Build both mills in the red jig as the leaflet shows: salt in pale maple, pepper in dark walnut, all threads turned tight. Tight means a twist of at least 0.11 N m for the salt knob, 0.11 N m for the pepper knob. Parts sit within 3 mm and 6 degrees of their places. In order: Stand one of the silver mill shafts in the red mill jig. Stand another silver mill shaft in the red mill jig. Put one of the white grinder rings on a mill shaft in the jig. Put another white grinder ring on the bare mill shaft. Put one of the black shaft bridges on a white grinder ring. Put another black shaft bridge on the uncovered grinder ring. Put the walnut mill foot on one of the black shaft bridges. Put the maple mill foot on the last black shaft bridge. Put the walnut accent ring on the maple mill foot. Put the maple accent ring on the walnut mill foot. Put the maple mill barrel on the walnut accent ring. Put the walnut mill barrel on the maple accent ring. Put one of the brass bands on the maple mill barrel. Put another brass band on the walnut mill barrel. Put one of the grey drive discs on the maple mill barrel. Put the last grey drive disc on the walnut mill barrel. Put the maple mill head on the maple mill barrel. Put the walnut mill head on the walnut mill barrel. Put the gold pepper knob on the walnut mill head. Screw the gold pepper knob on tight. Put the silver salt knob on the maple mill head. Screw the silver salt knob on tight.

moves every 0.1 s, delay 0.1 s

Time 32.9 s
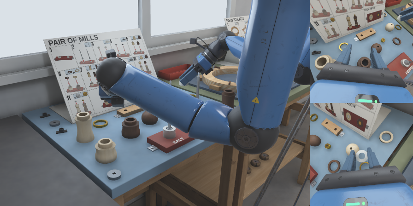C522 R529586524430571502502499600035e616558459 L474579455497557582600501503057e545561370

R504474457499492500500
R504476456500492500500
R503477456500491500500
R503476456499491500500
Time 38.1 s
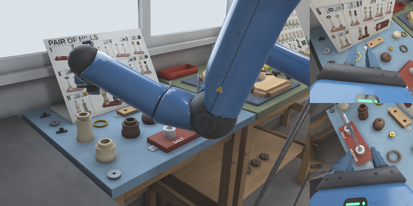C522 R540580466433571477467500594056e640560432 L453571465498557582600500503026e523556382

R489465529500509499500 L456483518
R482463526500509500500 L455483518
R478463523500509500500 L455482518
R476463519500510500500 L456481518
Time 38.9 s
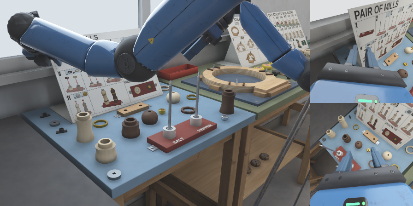C522 R522548485430571496494500600056e612559452 L414554481498557582600500502026e487529398

R480474511500507500500 L467484514
R485482509500506500500 L476490510
R489490506500504500500 L485495505
hold
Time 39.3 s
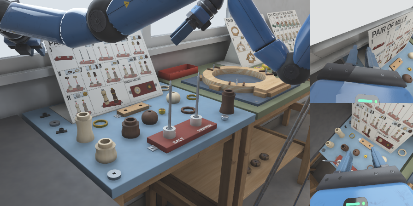C522 R514540489430571502503500600056e603555458 L403549486498557582600500502026e476512403

hold
L500501500
R500499500
hold
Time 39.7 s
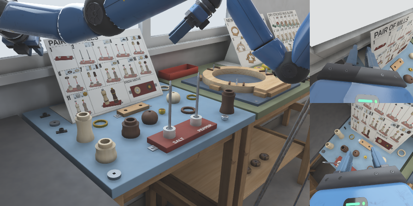C522 R514540489430571502503500600056e602555458 L403549486498557582600500503026e476511403

R500500500
R500503500e501503499 L501503500e501505500
R500508500e501509499 L501508500e501510500
R501514500e500515500 L500514500e500515500
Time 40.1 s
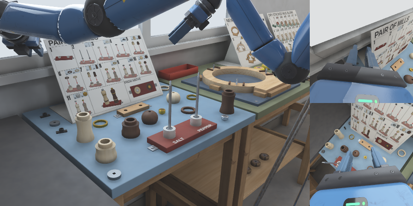C522 R514542489429571502503500600056e603557458 L403551486497557582600500503026e476513403

R500519500e500520500 L500518500e500519500
R500523500e502522498 L500523500e500521500
R500526500e504522497 L500526500e500520500
R500524500e503521498 L500523500e500519500
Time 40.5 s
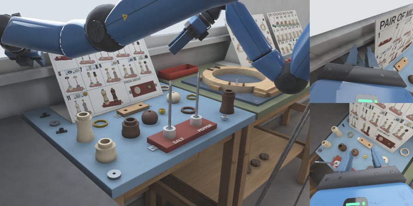C522 R514552489430571502503500600056e603566457 L403562486498557582600500503026e476521403

R500520500e501520499 L500519499e500519500
R501517500e500519500 L500517499e500519500
R501518500e500520500 L500519500e500519500
R500518500e499520500 L500519500e500520500
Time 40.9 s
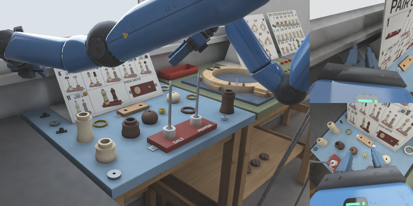C522 R514561490429571502503500600056e604575457 L403570486498557582600500503026e476530403

R500519500e500520500 L500519500e500521500
R500520500e500520499 L500520500e500520500
R500520499e501521499 L500520500e500520500
R500519499e500520500 L500519500e500521500
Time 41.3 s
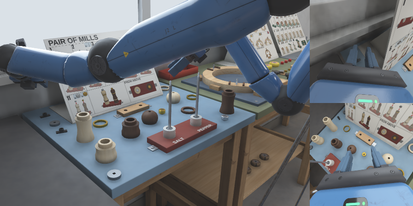C522 R514569489429571502503500600056e604584457 L403579486498557582600500503026e476539403

R500520500e500521500 L500520500e500521500
R500520500e500521500 L500520500e500522500
R500521500e501521500 L500521500e500522500
R500520500e500521500 L501520500e501521500
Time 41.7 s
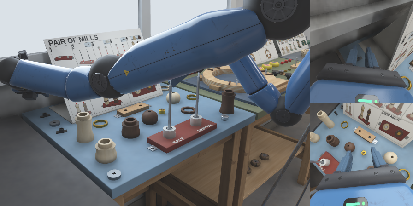C522 R514579489429571502503500600056e603593457 L403588486497557582600500503026e476548403

R501518500e499520500 L501517500e501521500
R501513500e497518502 L500513500e501521500
R500507500e497512502 L500508500e500514500
hold
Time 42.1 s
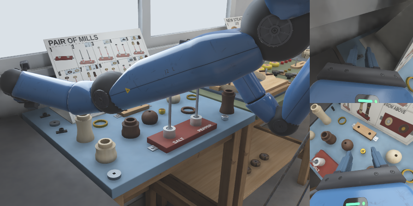C522 R514585490430571502503500600056e602600458 L403595486498557582600500503026e476556403

hold
hold
hold
R500501500
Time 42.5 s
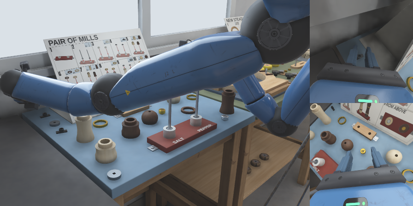C522 R514585489429571502503500600056e602600458 L403594486497557582600500503026e476556403

L500504500
L500512500
L500519500
L500518500
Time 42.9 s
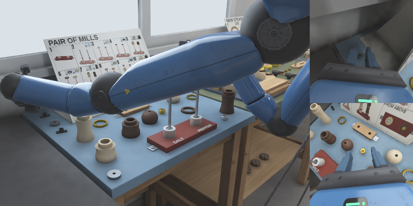C522 R514585489430571502503500600056e602600458 L403599486498557582600500503026e475554404

L500512500500500500474
L500506499
hold
hold
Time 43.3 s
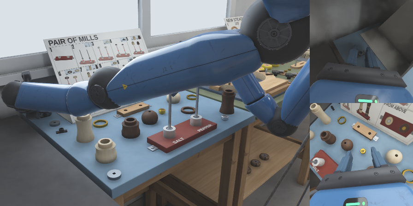C522 R514585489430571502503500600056e602600458 L403603486498557582600500503018e474552404

L500500500
hold
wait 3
R500499500
R500496500e501497499 L501497500e501500500
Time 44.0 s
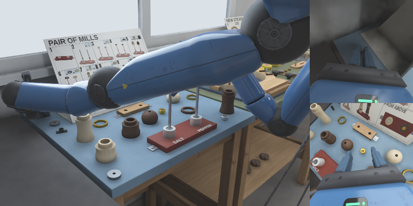C522 R514585489430571502503500600056e602600458 L402603486498557582600500503014e474552404

R500492500e501493499 L501493500e501495500
R501488500e501488499 L500488500e500489500
R501484500e501485499 L500483500e500484500
R500480500e500481500 L500479500e501482500
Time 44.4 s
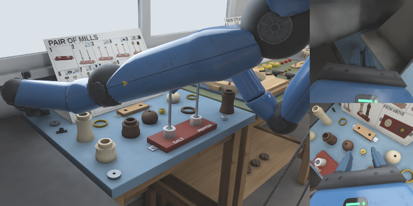C522 R514581490430571502503500600056e602595458 L403599486498557582600500503014e475548404

R500477500e499479501 L500476500e502483500
R500475499e498479501 L501475500e502485499
R500476500e498479501 L501477500e501483499
R500479500e500480500 L500479500e500481500
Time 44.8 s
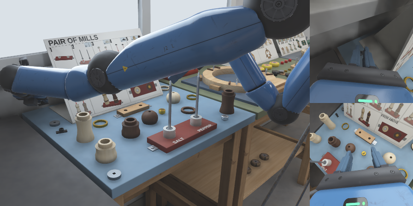C522 R514570489429571502503500600056e601586459 L403588486497557582600500503014e475540404

R501482500e502481499 L500481500e500480500
R501481500e502481499 L500481500e500480500
R500479500e500480500 L500479500e500481500
R500480500e500480500 L500480499e500481500
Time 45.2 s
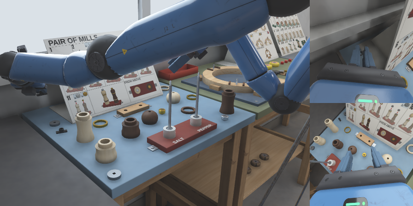C522 R514562490429571502503500600056e601577459 L403580486498557582600500503014e475531404

R500481499e501481499 L500481499e500480500
R500482500e502481499 L500481500e500480500
R500480500e501480500 L500479500e501481500
R501480500e501480499 L501480500e501481500
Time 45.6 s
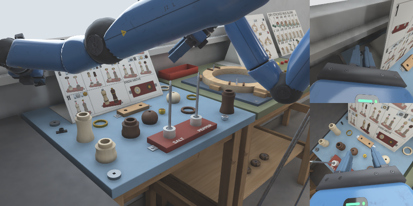C522 R514553490429571502503500600056e601569458 L402571486498557582600500503014e475523404

R500478500e500479500 L501479500e501480500
R500479500e501480499 L500479500e500479500
R500479500e500480500 L500479500e500479500
R500480500e501481499 L500480500e500480500
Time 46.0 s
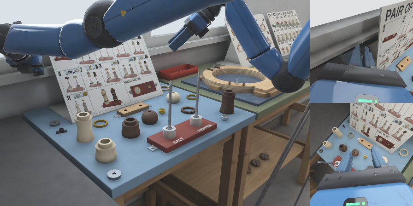C522 R514544490429571502503500600056e601559459 L403562486498557582600500503014e475514404

R500479500e500480500 L500479500e500481500
R501481499e501481499 L500480500e500480500
R501481499e501481499 L500481500e500481500
R500481500e501481499 L500482500e500481500
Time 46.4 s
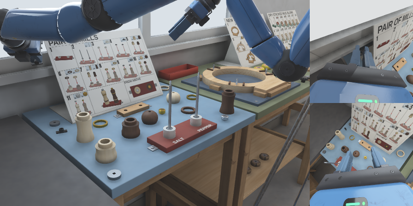C522 R514535489430571502503500600056e601551458 L403553486498557582600500503014e475505404

R500481500e501481499 L500481500e500481500
R500481500e501481500 L500480500e501482500
R500481500e501481499 L501481500e501482500
R500480500e501480499 L501481500e500480500
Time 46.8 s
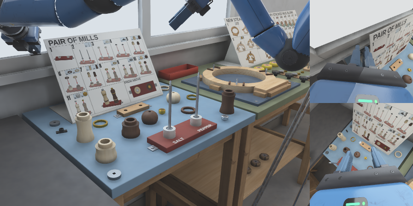C522 R514527489429571502503500600056e601542458 L402545486497557582600500503014e475497404

R501480500e501480499 L500480500e500479500
R501480500e501480500 L500479499e500480500
R500482500e502481499 L500481499e500479500
R500486500e504482497 L500486500e499476501
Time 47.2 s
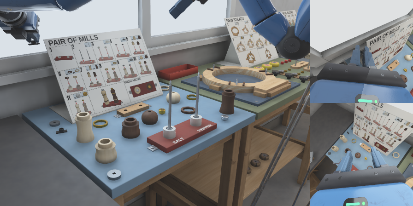C522 R514518490429571502503500600056e602534458 L403536486498557582600500503014e475487404

R500490500e503488498 L500490500e499483501
R500494500e501494499 L500495500e500494500
Le501499500
hold
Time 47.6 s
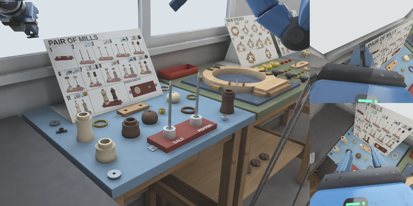C522 R514515489430571502503500600056e602530458 L403533486498557582600500503014e475483404

hold
hold
hold
L506501500
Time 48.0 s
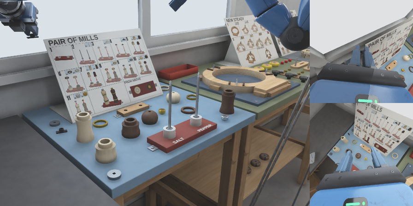C522 R514515490430571502503500600056e602530458 L403533486498557582600500503014e475483404

L512504500
L523508499
L532509499
L541512497
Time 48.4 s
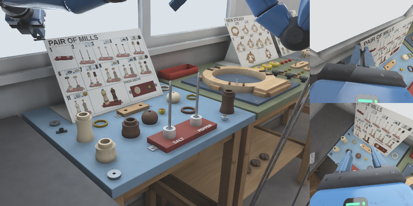C522 R514515490430571502503500600056e602530458 L412536486497557582600500503014e485500401

L546512495500500500500
L549511495
L549510495
L549509494500500499500
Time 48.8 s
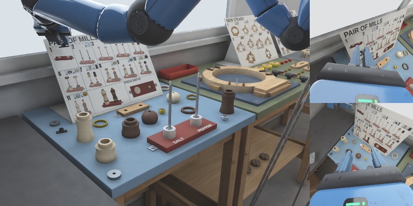C522 R514515490430571502503500600056e602530458 L432541483497558582600501503014e503518395

L549509493
L549508492501499500500
L549507492
L549506492500499500500
